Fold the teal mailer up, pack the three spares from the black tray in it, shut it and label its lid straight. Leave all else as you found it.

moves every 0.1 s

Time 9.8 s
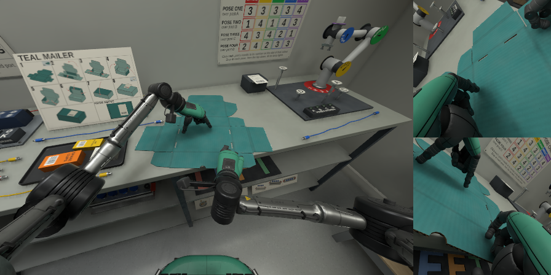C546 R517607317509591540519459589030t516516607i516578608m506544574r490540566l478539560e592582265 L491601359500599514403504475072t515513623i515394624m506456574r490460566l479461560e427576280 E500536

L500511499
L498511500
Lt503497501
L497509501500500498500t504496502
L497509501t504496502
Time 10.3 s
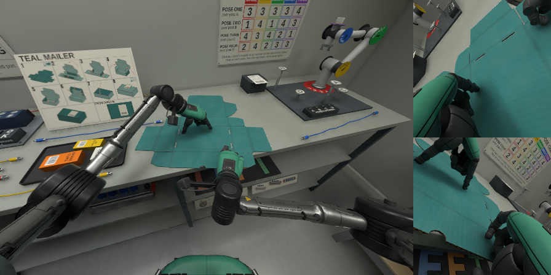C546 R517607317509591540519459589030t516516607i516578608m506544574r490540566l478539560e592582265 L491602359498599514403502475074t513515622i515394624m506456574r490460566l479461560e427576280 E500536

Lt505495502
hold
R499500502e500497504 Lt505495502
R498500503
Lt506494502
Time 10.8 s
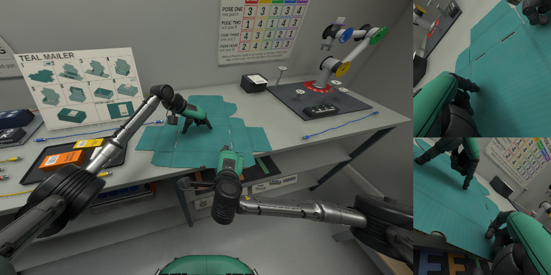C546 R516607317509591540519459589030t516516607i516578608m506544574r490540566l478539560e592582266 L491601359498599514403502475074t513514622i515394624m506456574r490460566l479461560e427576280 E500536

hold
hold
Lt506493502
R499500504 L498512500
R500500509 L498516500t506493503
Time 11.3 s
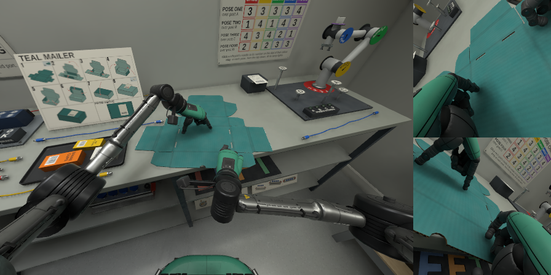C546 R516606318509591540519459589030t516516607i516578608m506544574r490540566l478539560e592582267 L491601359498599515403502475074t514514622i515394624m506456574r490460566l479461560e427576281 E500536

R500500513 L498518500t506492503
R500500515499500500500
R499496512 Lt508490503
R499489507
R496481506500501501500 Lt509489503
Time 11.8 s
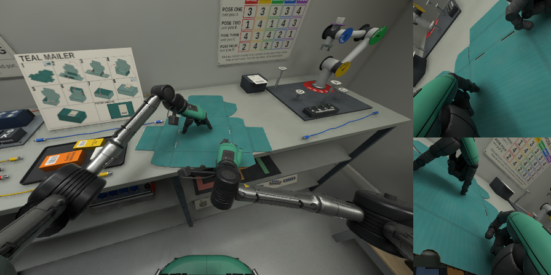C546 R516603323509591540519459589031t516515608i516578608m506544574r490540566l478539560e591581268 L491602359497599515403501475075t514515622i515394624m506456574r490460566l479461560e427576281 E500536

R491474510501502503500 Lt509489504
R486470516501503506500e486495514 Lt509488504
R482471521502503510500t501501498e483495515
R484477527501504513500 Lt509487504
R491485533499504516500t503502498
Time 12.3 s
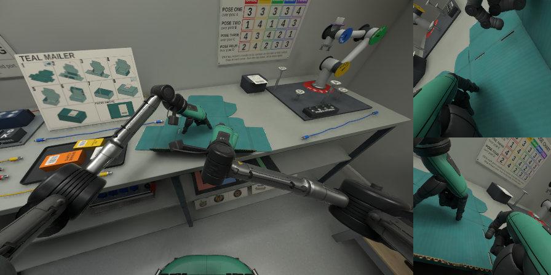C546 R509591332497591541530462587031t514515607i516578608m506544574r490540566l478539560e585579274 L491602359497599515403501475074t514514622i515394623m506456574r490460566l479461560e427576281 E500536

R496492529499503514500 Lt510487504i501501501
R499498517499502508500 Lt510487504
R499500508t503502499 Lt510486504
Rt503502499
Lt511486504
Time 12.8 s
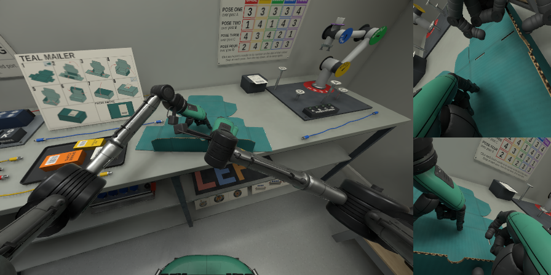C546 R509589337488591540535466587030t516516607i516578608m506544574r490540566l478539560e584580274 L491602360497599515403501475073t514514622i515394624m506456574r490460566l479461560e427576281 E500536

Rt503501499 Lt511485504
hold
Rt502500499 Li501502500
R500502506500500501500
R502507519498501505500 Lt511484504
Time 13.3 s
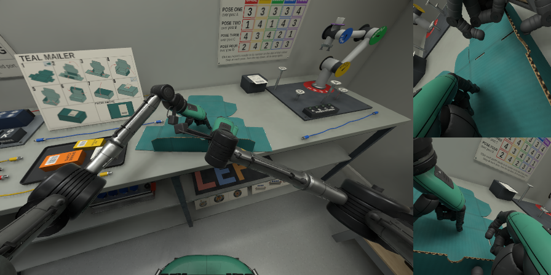C546 R509589338487591540536466587029t517517607i516578608m506544574r490540566l478539560e585580274 L491602360497599515403501475073t514514622i516395624m506456574r490460566l479461560e427575281 E500536

R505513532495502510500 Li500501500
R506518534492504510500e500500500
R507520527492506508500t500499500e497500502
R504514516495505504500t499499500 Lt511483504
Li501499499
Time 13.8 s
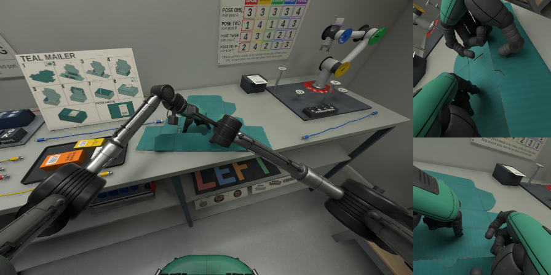C545 R510594348477592532544481587031t517515607i516578608m506544574r490540566l478539560e584580275 L491602360497599515403501475070t513512623i515397624m506456574r490460566l479461560e427576282 E500536

Rt499500499 Lt512484504i501498499
R502510507t499500499 Lt513484504
Rt498500499 Li501497499
Lt514484504
Lt514485504i502496499
R501509505500500498500
R499502497504497494500 Lt514485504
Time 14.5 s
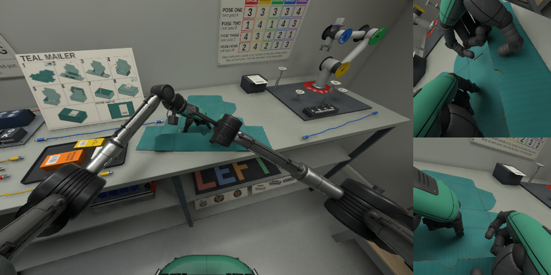C545 R510594348477592532544481588031t517515607i516578608m506544574r490540566l478539560e584580275 L491602360497599515403501475071t514511623i515394624m506456574r490460566l479461560e427576282 E500536

R498495488508493489500t498500499 Lt514486504i501498499
R499490476511491487500
R502487467510491487500 Lt513485504i500499499
R508482465502491491500t499499500e519491495 Lt513486504
R515478468493493495500e519487497
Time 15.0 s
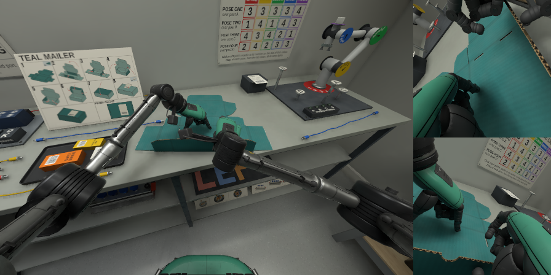C546 R511587334488590541526463589030t515516607i516578608m506544574r490540566l478539560e590578272 L491601360497599515403501476071t515512623i516395624m506456574r490460566l479461560e427575281 E500536

R527480473488500499500t501499500e519489495
R536488475486506501500t501500500e520493490 Lt513487503i499497498
R541499476487512503500e521497484
R540506477488515504500e520499481
R535511480487515503500 Li500496498
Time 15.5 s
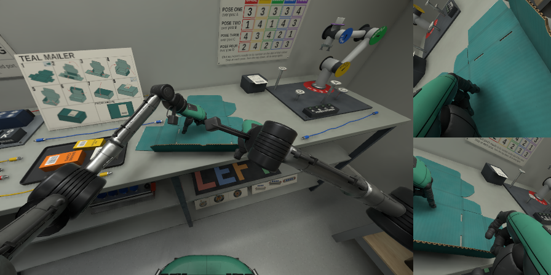C546 R529582320488596524538482591030t515515607i516578608m506544574r490540566l478539560e601575266 L491602360497599515403501476072t515513623i515395624m506456574r490460566l479461560e427575281 E500536

R529513483485513502500
R525514486483512502500e513490494 Li499495497
R523514488483511501500e519477499
R522514489483511501500e520474499 Li500494497
R520513489484510502500e516480496 Lt513485504i500494497
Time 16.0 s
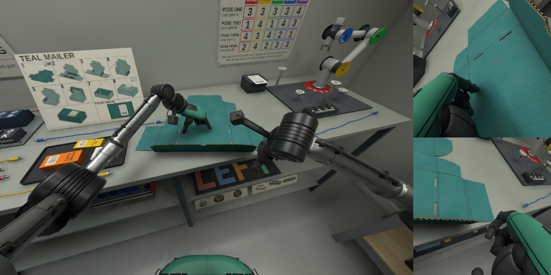C546 R542589311487599500556507582030t515516607i516578608m506544574r490540566l478539560e609568262 L491602360497599515403500476073t515513623i515394624m506456574r490460566l479461560e427575281 E500536

R513508494489507501500e509488497 Li500494497
R505503499 Li500494497
hold
hold
Lt513487503
hold
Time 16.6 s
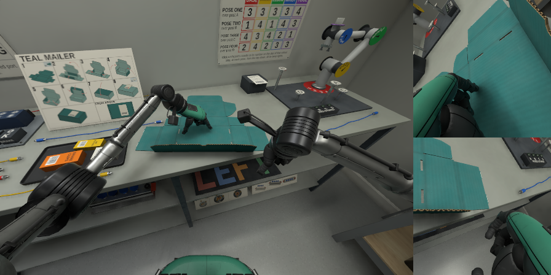C545 R545591308486599491561515578030t515516607i516578608m506544574r490540566l478539560e611565261 L491602360497599515403500476073t515512623i515392623m506456574r490460566l479461560e427575281 E500536

R500501503 Li501495497
R500502503
hold
hold
Li500496498
hold
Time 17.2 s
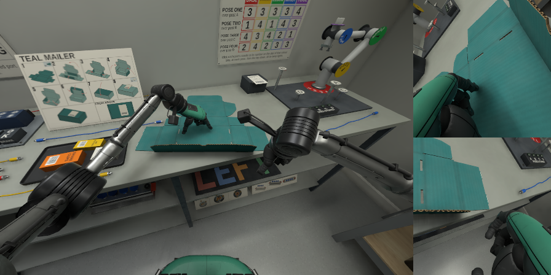C545 R545591308486599491561515578030t515516607i516578608m506544574r490540566l478539560e611565261 L491602360496599515403500476074t515513623i515392623m506456574r490460566l479461560e427575281 E500536

R494508505504500500500e501498501 Lt512486504
R484523510512500500500e499502501
R478531516516499501500e495509501 Li500497498
R478530522516497501500
R484522530512495501500 Li501497498
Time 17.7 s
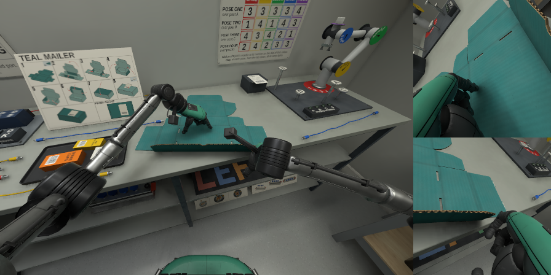C546 R537602316485598512559499581030t515516607i516578608m506544574r490540566l478539560e610568261 L491602360497599515403500475073t515513623i515392623m506456574r490460566l479461560e427575281 E500536

R491510538506492501500
R495502539501488500500 Lt512487503
R495498532500483500500i500500499
R493497522500481499500
R492495514499480498500
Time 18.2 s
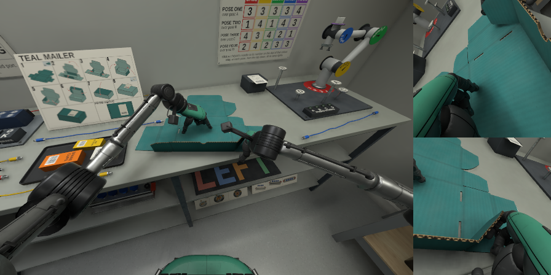C546 R534603331483598510536497593030t515516607i516578607m506544574r490540566l478539560e609566263 L491602360496599515403500475074t515513623i515392623m506456574r490460566l479461560e427575281 E500536

R489494509499480497500i500501500
R487492506499480496500
R481489504499482495500 Lt512486504
R473486503499486494500
R468487502499491495500t501505499i501494500 Lt512485504i500497498
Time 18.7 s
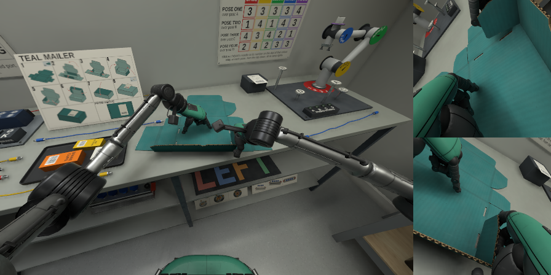C546 R525597332490599504506496600030t515516607i516579607m506544574r490540566l478539560e606564268 L491602360497599515403500475074t515513623i515392623m506456574r490460566l479461560e427575281 E500536

R467491502499496497500t502511499i502489500
R475496502t502512500i502488501
R487499502t500498500i501488500
Rt500498499i499501499m500500499
R499501502t501502498i500500498m500500497r500501498l501501498 Lt512486503
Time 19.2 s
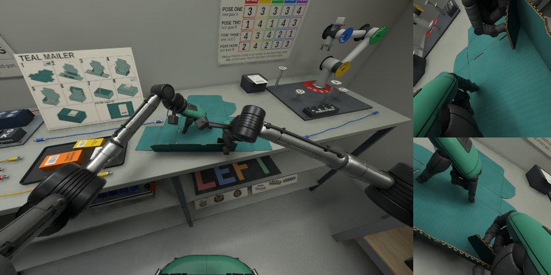C546 R517595332491600503504497600020t516520607i517566607m506544574r490540566l478539559e598566275 L491602360497599515403500475073t515513623i515392623m506456574r490460566l479461560e427575281 E500536

Rt501507498i501499498m500500497r500500497
Rt501509497i501494497m500500497r500500497l501501497 Lt512486503
Rt501507498m500500497r500500497
Rt502512497i501492498m500500497r500500497l500500498 Lt512486504
Ri501493499m500500497r500500497l500500498 Lt512485504i501497498
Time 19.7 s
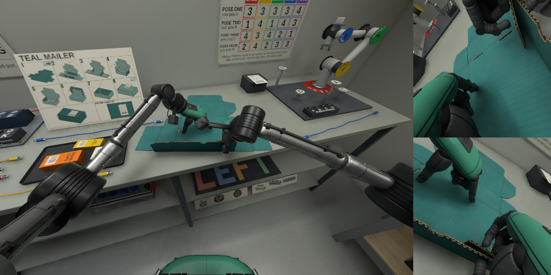C546 R517595332491600503504497600008t517528605i519558604m506544569r490541562l479540556e598566275 L491602360496599515403500475074t515513623i515392623m506456574r490460566l479461560e427575281 E500536

Rt502511497i501494499m500500497r500500497l500500498
Rt502512496i501495499m500500497r500501497l500501498
Rt502512496i501495500m500500497l500501498
Ri500497500m500500497r500501498l500501498
Rt502511495m500500497r500501498l500501498
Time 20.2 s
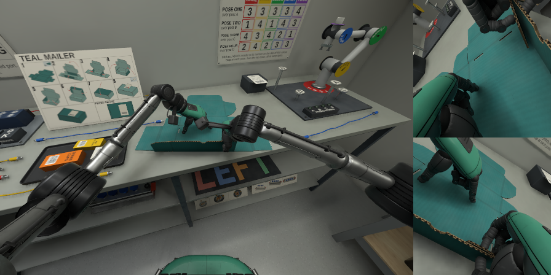C546 R517595331491600503504497600002t517532607i520552604m506547567r490542558l478541552e598566275 L491602360497599515403500475074t515513623i515392623m506456574r490460566l479461560e427575281 E500536

Rm500500497r500501498
Ri500498499m500500498
Rt501505498i500499500m500499499
R500502505t500499500i500499500m500499500r500500501l500500501
R501503505t500498500i500501500
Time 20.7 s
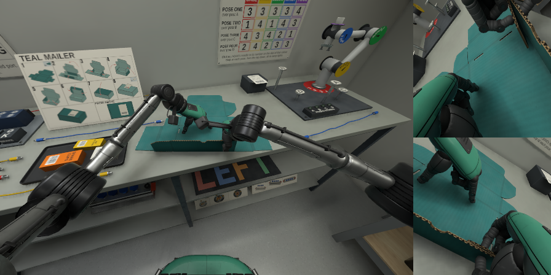C546 R517594332491600503504497600004t517532607i519553604m506548567r490543557l478542552e598566275 L491602360497599515403500475074t515513623i515392623m506456574r490460566l479461560e427575281 E500536

R501503505t500498500
R502503505t500498500i500503500 Lt513486503
Rt500497500i500503500 Li500497498
R504501506t499492500i498512502m500499501r500498503l501498502 Li500497498
R507499509t498487499i497517503m500497505r500499503l500499503 Lt513486504
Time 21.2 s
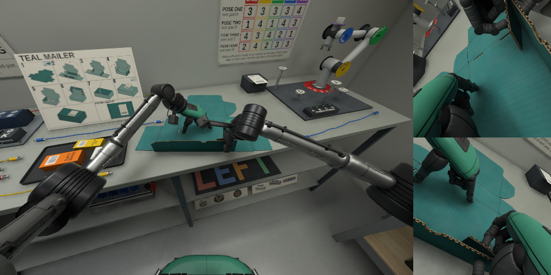C546 R518594333491600503504497600016t517523608i518562605m506547568r490542559l478541553e599565275 L491601360496599515403500475074t515513623i515392623m506456574r490460566l479461560e427575281 E500536

R510493511t496484501i497518503m500498505r500497504l501498505
R510485510t497486500i498512501m500499504r500498504
R509478507i499507500m500498504l501499503 Lt512485504
R508473505500499500500t500496500m500498502r500500502l500500502e505486503 Li500498499
R508476511501496499500t502499500i500501500m500499501r500500502 Lt512486504
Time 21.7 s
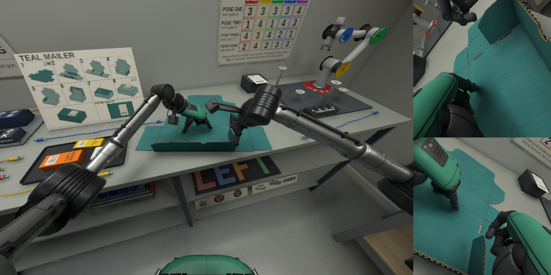C546 R523584336491600504503496600038t514507609i516578607m506543574r490540564l479539559e601561275 L491602360497599515403500476073t515513623i515392623m506456574r490460566l479461560e427575281 E500536

R511483522502490499500t502504500l500500501
R512491531503485499500t501507498
R513496535503482499500t500507498 Li501497498
R513499536504481499500t500504499 Li501497498
R513500537504481499500 Lt513487503
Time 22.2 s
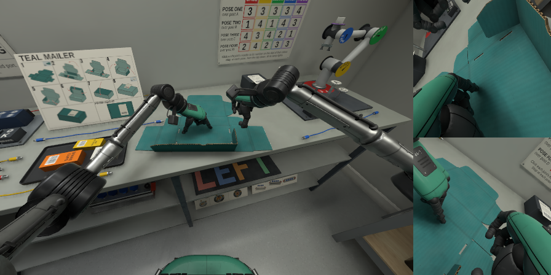C546 R530580352492599507475491596031t516515607i516578607m506543574r490540565l479539559e604557274 L491602360497599515403501475073t515513623i515392623m506456574r490460566l479461560e427575281 E500536

R513500537504482499500
R513500536504482499500 Li501497498
R514504537504482499500
R516510540504482499500 Li500497498
R518520540504486499500
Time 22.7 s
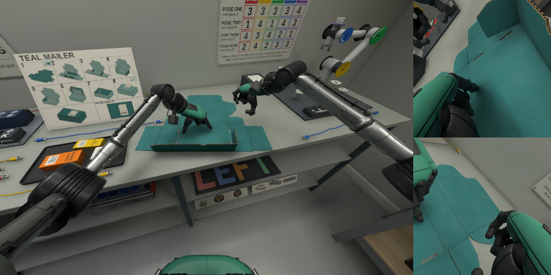C546 R537581371492599511446486583030t516515607i516578607m506543574r490540565l479539559e601556277 L491602360496599515403500476074t515513623i515393623m506456574r490460566l479461560e427575281 E500536

R519533536e487505508 Lt512486504
R517544528501498500500e488509505 Lt512485504
R513549520e489513502
R507547511
R502538505
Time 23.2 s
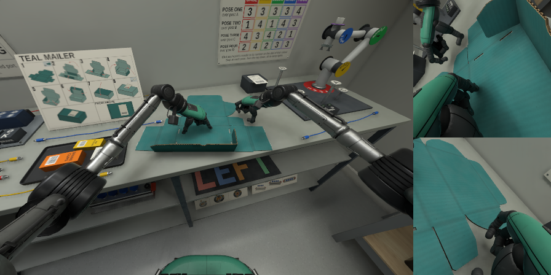C546 R544602381491599512443485581030t516515607i516578607m506543574r490540565l479539559e595561280 L491602360497599515403500475074t515513623i515393623m506456574r490460566l479461560e427575281 E500536

R500524502 Lt512485504
R499512501
hold
R500511502
Rt502498500 Lt513487503
R497510502
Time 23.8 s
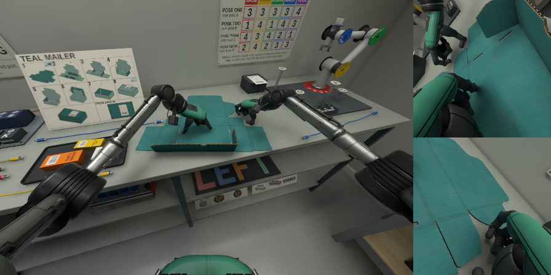C545 R544604382492599513443485581029t515517607i516578607m506543574r490540565l479539559e594562280 L491602360497599515403500476073t514512623i515393623m506456574r490460566l479461560e428575281 E500536

R493508502
R488507501
R486505501
R489504501t503498500
R493504501
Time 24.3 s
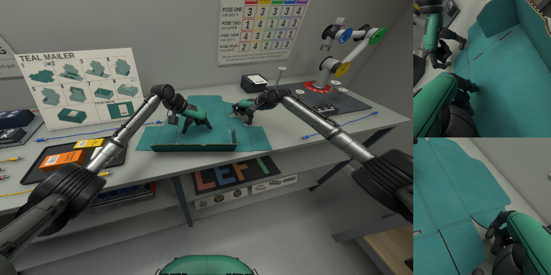C546 R541604382492599513443485581031t514515607i516578607m506543574r490540565l479539559e593562281 L491602360496599515403500476074t515513623i515393623m506456574r490460566l479461560e427575281 E500536

R494504501t504499500
hold
Rt505500500 Lt513485504
R494505501 Lt513484504i501496498
R493506501t506500500
R492501501t506501500
R491493501t507501499
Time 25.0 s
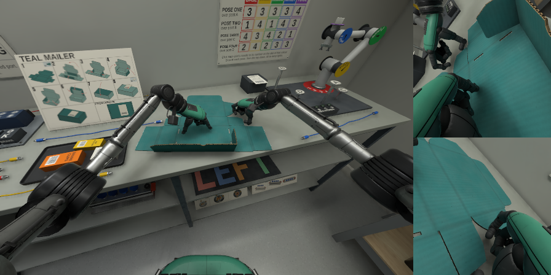C546 R540603382492599513443485580032t513514608i516578607m506543574r490540565l479539559e592562281 L491602360497599515403500476074t515514623i516393623m506456574r490460566l479461560e427575281 E500536

R490484502500500501500 Li500495498
R488479502502500502500t509502499
R485479502504499504500 Lt512483504
R482482501504497504500 Li500499499
R479484501505495505500 Li500501500
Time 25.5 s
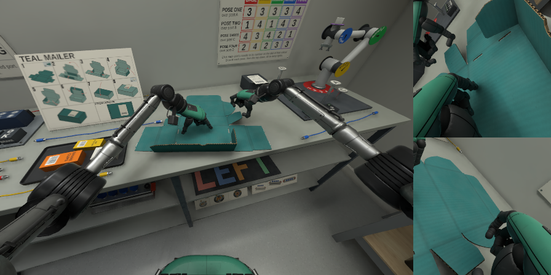C545 R536592383487597518441478577030t515515607i516578607m506543574r490540565l479539559e593560281 L490602360496599515403500475076t515514622i515390622m506456574r490460566l479461560e427575281 E500536

R476486501506494506500t508501499 Li500502500
R471494502507492507500 Lt512482505
R467503503506490506500t505500499e490506504 Li501500500
R465512503503492504500t502499500 Lt512482504
R466517504501496501500t499497501
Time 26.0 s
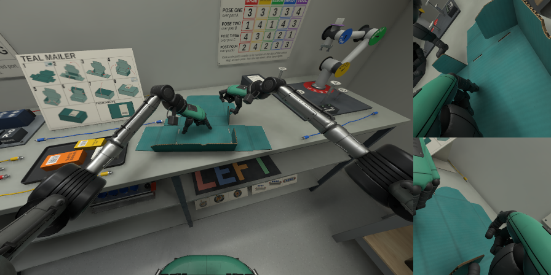C545 R522588383476594524433466566028t522517606i516578607m506543574r490540565l479539559e590561283 L491602360497599515403501476073t514513623i515393623m506456574r490460566l479461560e427575281 E500536

R468517505499499499500t500496501 Lt513483504
R471513503496500496500t499497500 Li500499499
R474519502493500493500t498498500
R478524502492500491500t497499500 Lt511481505
R485525503492501492500t496500500
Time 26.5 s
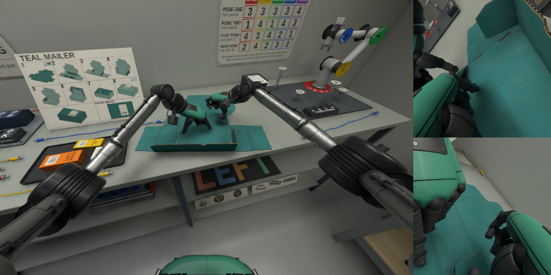C546 R509597383485598515430479568031t519514607i516578607m506543574r490540565l479539559e578561288 L491602360497599515403501476074t515514622i516393623m506456574r490460566l479461560e427575281 E500536

R491524503493501493500t496500499 Lt511482504
R495517502496500495500t496500499 Li500498498
R498510502 Li499497498
R505498502501500502500t499500500
R516480503505500506500
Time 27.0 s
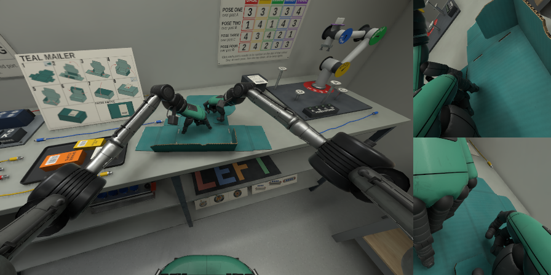C546 R509600383489599511430484569030t515515607i516578607m506543574r490540565l479539559e573560290 L491602360497599515403501475074t515514622i515393623m506456574r490460566l479461560e428575281 E500536

R529467503508500508500 Lt512481504i500497498
R539468501508500508500 Lt511482504
R545475499t501500500e535496486 Lt510482504
R547482497498500500500e529489490 Lt510483504
R546490490495500497500 Lt510484504i500496498
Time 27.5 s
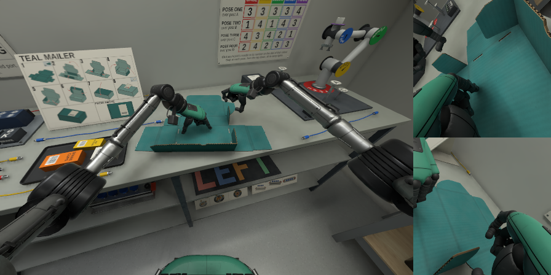C546 R530585381482597519431474568030t516515607i516578607m506543574r490540565l479539559e590559284 L491602359497599515403500476074t515514622i515393623m506456574r490460566l479461560e427575281 E500536

R544503481495500496500 Lt509485504
R542511474496500497500
R541513472497500497500 Lt509486504
R541514471497499497500 Lt509487504
R540514471496499498500
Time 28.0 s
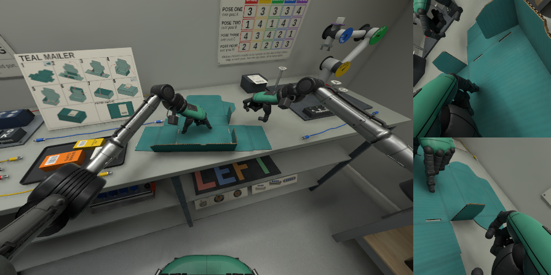C546 R552590367487598514430481569030t516515607i516578607m506543574r490540565l479539559e607559271 L491602359497599515403501475075t514514622i515393623m506456574r490460566l479461560e427575281 E500536

R537519473496500498500 Lt509487503
R531528478
R520533486498500499500 Lt509486504i501495498
R509531495 Lt509486504
R499522501
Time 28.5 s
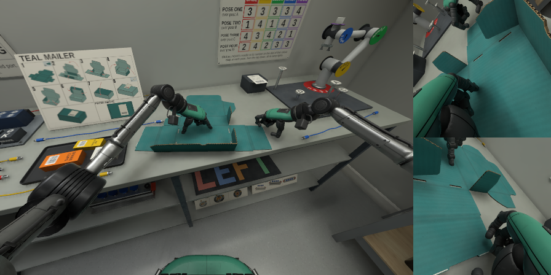C546 R564603358489599511430484569030t516515607i516578607m506543574r490540565l479539559e615560259 L491602359497599515403501475076t514515622i515392623m506456574r490460566l479461560e427575281 E500536

R492512502e498501502 Li501496498
R490504502 Lt508486503
R489504502
R490504502t501500500 Li500497498
Lt507486503i500497498
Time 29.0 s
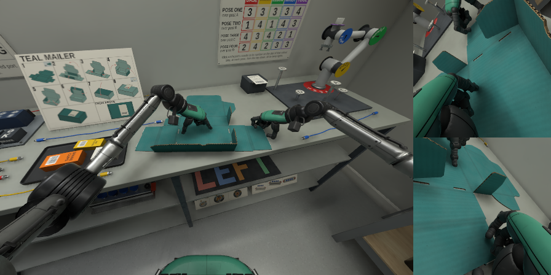C545 R560604358490599511430485569030t514515607i516578607m506543574r490540565l479539559e614561261 L491602360496599515403500475075t514514622i515392623m506456574r490460566l479461560e427575281 E500536

Rt502500500 Lt507487503i500498498
hold
Rt503500500
R495504502 Lt507487503
R493505502 Li501498499
R491501502t504500500 Lt506487503
R492492502
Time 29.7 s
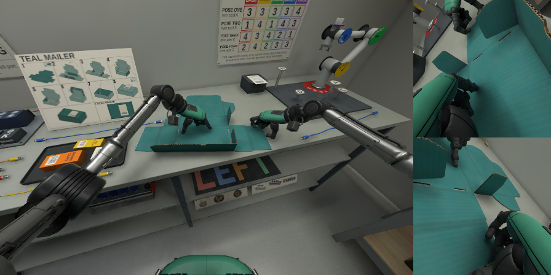C545 R559603358490599511429485569032t513514608i516578607m506543574r490540565l479539559e614561261 L490602360496599515403500475075t514514622i515392623m506456574r490460566l479461560e427575281 E500536

R491483502500500501500t506501499 Li500499499
R490478501502500503500t506503499
R486478501503499504500t507503498
R483480501504497505500t507503498 Li501498499
R479481501505495506500t508503498
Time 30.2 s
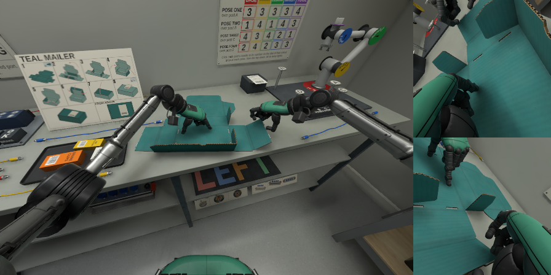C545 R555591358484597516428478566031t515515607i516578607m506543574r490540565l479539559e614559261 L490602360496599515403500475075t513514622i515392623m506456574r490460566l479461560e427576281 E500536

R476484500505494508500
R473492500505492508500
R470501500505490508500
R468506500505492507500t502498500 Lt506487503
R468509501504496506500t501497501e493509504
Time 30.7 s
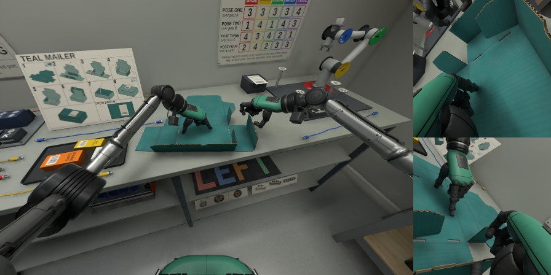C545 R541586357470593522424462553025t520520605i516578607m506543574r490540565l479539559e612562262 L491602360497599515403500475074t513514622i515392623m506456574r490460566l479461560e427576281 E500536

R470512501t500495501
R473511502501500502500t499496501 Lt506487503
R488507502499500500500t498497500
R514499503497500497500t498498500 Li500499499
R534491504495500494500t498498500
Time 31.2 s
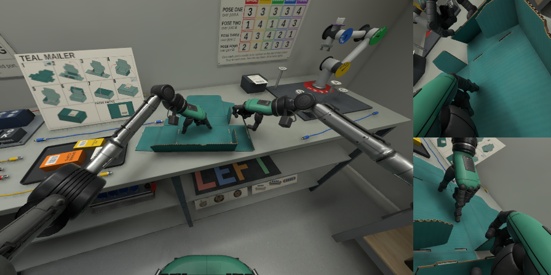C546 R538588357470593521423464553031t517515607i516578607m506543574r490540565l479539559e610564264 L491602359496599515403500475074t514514622i515392623m506456574r490460566l479461560e427575281 E500536

R540488504494500492500
R534482503495500492500t499499500 L494506499t503485503i500506502
R525473503496500493500t499501499 L484488498t502482502i500512502
R510474502498498495500t499496507i499506509 L471475498500497494500t502483499i500512502
R495485500500496496500t499492513i499511517 L460470498500493494500t500489494i500511499
